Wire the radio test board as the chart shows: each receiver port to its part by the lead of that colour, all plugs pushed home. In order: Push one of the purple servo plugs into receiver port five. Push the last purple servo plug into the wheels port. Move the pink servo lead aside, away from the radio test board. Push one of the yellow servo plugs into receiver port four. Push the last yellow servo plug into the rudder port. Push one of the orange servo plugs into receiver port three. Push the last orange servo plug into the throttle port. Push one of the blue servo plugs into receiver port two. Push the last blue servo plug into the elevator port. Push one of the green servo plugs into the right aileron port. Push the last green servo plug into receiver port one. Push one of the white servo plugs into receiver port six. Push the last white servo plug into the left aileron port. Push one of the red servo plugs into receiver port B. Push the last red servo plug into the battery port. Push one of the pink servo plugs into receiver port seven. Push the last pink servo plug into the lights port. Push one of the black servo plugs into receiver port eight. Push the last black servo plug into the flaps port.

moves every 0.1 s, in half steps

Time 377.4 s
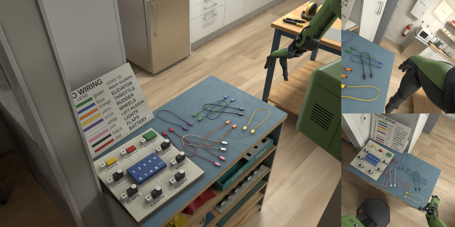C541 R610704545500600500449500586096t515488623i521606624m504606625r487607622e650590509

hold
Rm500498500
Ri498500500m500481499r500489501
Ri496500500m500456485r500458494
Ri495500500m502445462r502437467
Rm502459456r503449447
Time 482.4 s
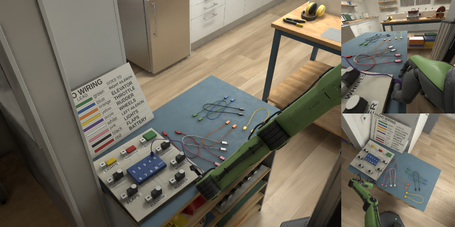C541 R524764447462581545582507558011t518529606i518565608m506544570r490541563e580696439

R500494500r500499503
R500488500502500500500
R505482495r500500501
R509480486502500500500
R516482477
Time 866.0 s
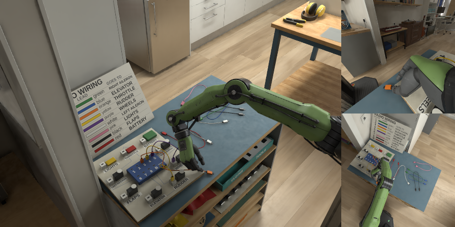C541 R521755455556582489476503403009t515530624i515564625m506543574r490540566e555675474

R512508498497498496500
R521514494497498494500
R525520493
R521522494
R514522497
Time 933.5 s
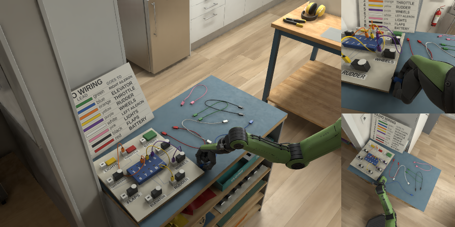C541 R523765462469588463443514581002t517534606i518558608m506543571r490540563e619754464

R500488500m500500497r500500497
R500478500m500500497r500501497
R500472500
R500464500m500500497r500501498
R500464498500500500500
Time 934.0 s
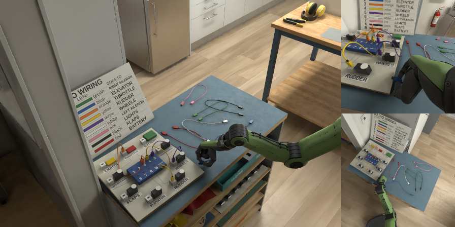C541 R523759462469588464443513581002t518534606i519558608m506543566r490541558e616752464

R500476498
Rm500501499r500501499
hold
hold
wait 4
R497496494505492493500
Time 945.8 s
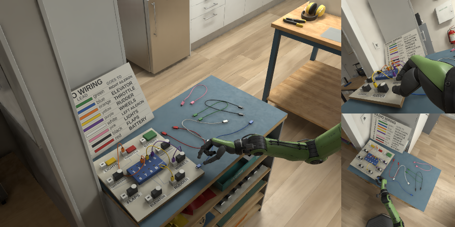C541 R522748457425545451436472572009t515530624i515563625m507544575r490540566e642761475

B500500556
R497498496 B500500558
B500500550
B500500533
R502500502
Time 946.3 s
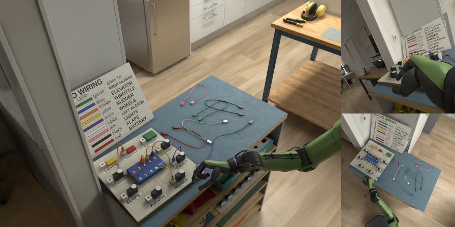C541 R515748427435545439425472559009t515530624i515563625m507544575r490540566e630761466

R503500504
hold
hold
hold
R511500524500500500500
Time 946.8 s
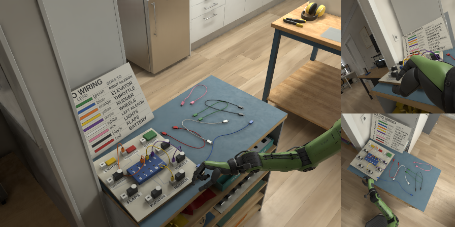C541 R516748427435545439424472559009t515530624i515563625m507544575r490540566e630761466

R522500553498502500500
R533500577498502498500
R537498586499504494500
R538498588502506489500
R537498586503508485500
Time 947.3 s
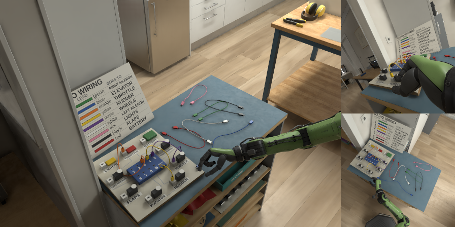C541 R524748445435547441426475562009t515530624i515563625m507544575r490540566e637750492

R537496586507512482500
R536496583510514480500
R534498579519516480500
R528502572521514482500
R511516557509506486500
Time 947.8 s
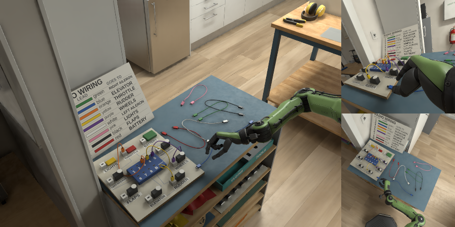C541 R532748467438564454429480568009t515530624i515563625m507544575r490540566e638719517

R492530540495498493500
R479534516484490501500
R475530497479484508500
R475526487478480514500
R477522486483480516500
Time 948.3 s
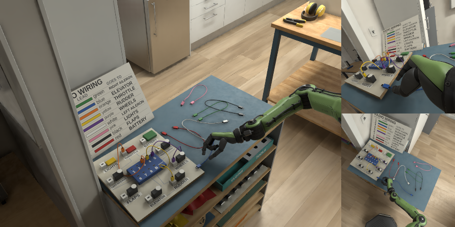C541 R529754470441558443424486564009t515530624i515563625m507544575r490540566e640721517

R486514491490486512500
hold
hold
hold
R492498489499500506500
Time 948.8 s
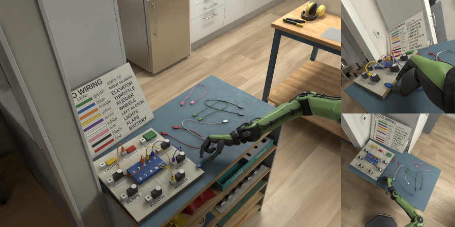C541 R527757469443550435420485558009t515530624i515563625m507544575r490540566e640726514

R482500479500500510500
R477504476500500512500
R479508478500500510500
R485514485501502506500
R492516489501502504500
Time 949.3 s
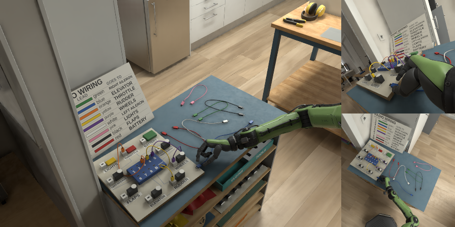C541 R522758464438545435422478559009t515530624i515563625m507544575r490540566e640738505

R495516493
R497512494
R497508496
hold
hold
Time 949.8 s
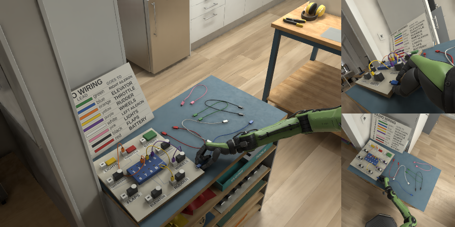C541 R521760463438545436423477559009t515530624i515563625m507544575r490540566e640742502

hold
Rt500505500i500496500
hold
Rt500505500i500495500
Rt500504500i501494500
Rt500502500i501495500
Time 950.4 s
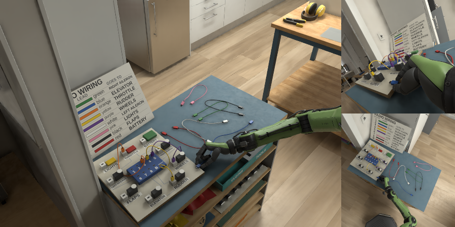C541 R521760463438545436423477559003t515535625i516561626m507544575r490540566e639742502

Rt500504499i501495498m500500499
Rt501508497i501491496m500500497r500500497
Rt501511496i501489495
Ri501489496m500500497r500500497
Rm500500497r500500497
R500500502m500500497r500500497
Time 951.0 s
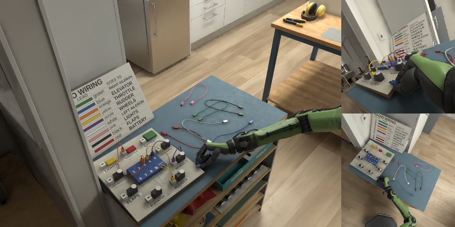C541 R521760462438545436423477559001t515536624i516560625m507544571r490540563e639742502

R500494500m500500497r500500497
R500486500500500500500t501508498i501490498m500500497r500501497
R500478498t501505499i501494499m500500497
R502472500t501504499i501495499m500500497
R502466498m500500499r500501500
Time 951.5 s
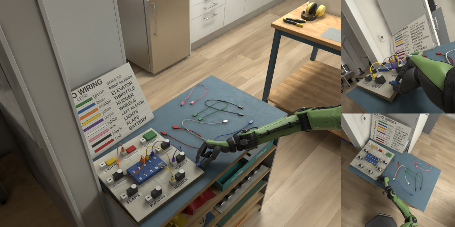C541 R521756463438545436423477559002t515535624i516559626m507544566r490541558e639739504

R500472500
Rm500500501r500500501
R500496500
hold
hold
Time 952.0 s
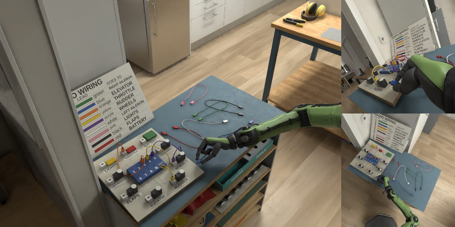C541 R521753463438545436423477559002t515535624i516559626m507544567r490542559e638737506

hold
R500482498t502509497i501492497
R500460498t502510497i501491497m500500498r500501498
R500434500500500502500t502510497m500500497
R500422500r500501498
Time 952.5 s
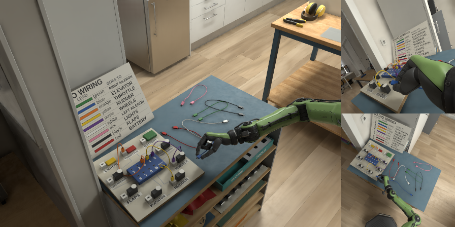C541 R521743463437544436423476559001t515536624i516559625m507545564r490542557e637731510

R500416500500500502500r500501498
R500424500m500500499
R500450498
hold
hold
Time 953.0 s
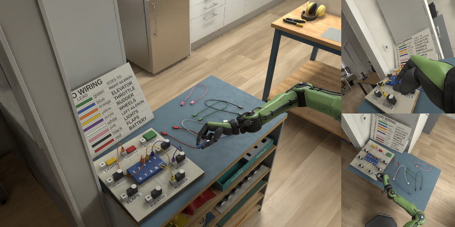C541 R521730462437544436423476559001t515536624i516559625m507545563r490543556e633716517

hold
hold
R500500500500500500500
B501500500
B509500500
